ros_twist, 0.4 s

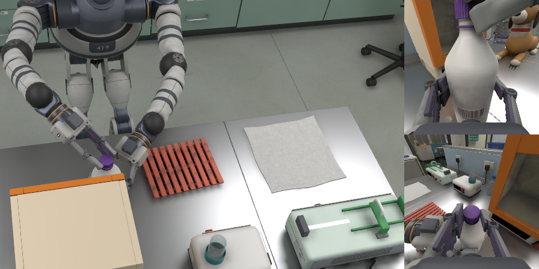R 721 -99 213, 67 61 -43, 67 -74 0, 34. L 732 -91 99, 68 -70 -21, -72 -69 0, 79. Camera 1680 -242 1512, -59 25 -77, 25 96 12

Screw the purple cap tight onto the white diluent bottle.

right_twist: {linear: {x: -0.004, y: 0.006, z: 0.000}, angular: {x: -0.01, y: 0.01, z: -0.58}}
right_gripper: {position: 0.000}
left_twist: {linear: {x: 0.000, y: 0.000, z: 0.000}, angular: {x: 0.00, y: 0.00, z: 0.00}}
left_gripper: {position: 0.069}
